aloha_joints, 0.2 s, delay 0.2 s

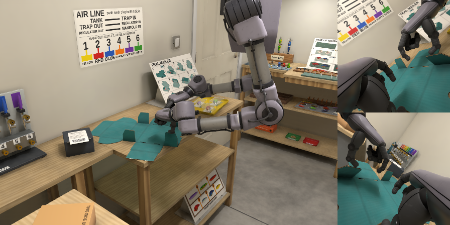R joints -26 2 103 -122 42 110, 339 -75 77, 26 26 -93, 72 59 36, 35, tips 19 14 116, 24 84 119, 5 43 74, -11 40 66, -27 38 59. L joints -25 0 103 -123 43 109, 340 64 76, 25 -26 -93, -71 60 -36, 34, tips 19 -15 116, 24 -84 119, 5 -44 75, -11 -40 66, -27 -38 59. Torso joints 776. Base. Camera 50 1217 638, 21 -90 -38, -97 -23 0
[-0.445, 0.004, 1.797, -2.149, 0.753, 1.897, 0.36, 0.019, -0.015, 0.116, 0.024, -0.084, 0.119, 0.005, -0.044, 0.075, -0.011, -0.040, 0.066, -0.027, -0.038, 0.059, -0.452, 0.031, 1.803, -2.130, 0.731, 1.912, 0.36, 0.019, 0.014, 0.116, 0.024, 0.084, 0.119, 0.005, 0.043, 0.074, -0.011, 0.040, 0.066, -0.027, 0.038, 0.059, 0.776, 0.000, 0.000, 0.000]

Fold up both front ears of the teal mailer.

[-0.467, -0.106, 1.727, -2.173, 0.632, 1.851, 0.44, 0.015, -0.007, 0.118, 0.025, -0.084, 0.119, 0.005, -0.044, 0.075, -0.011, -0.040, 0.067, -0.027, -0.038, 0.060, -0.470, -0.075, 1.723, -2.131, 0.610, 1.844, 0.44, 0.015, 0.007, 0.118, 0.025, 0.084, 0.119, 0.005, 0.043, 0.074, -0.011, 0.040, 0.067, -0.027, 0.038, 0.060, 0.776, 0.000, 0.000, 0.000]
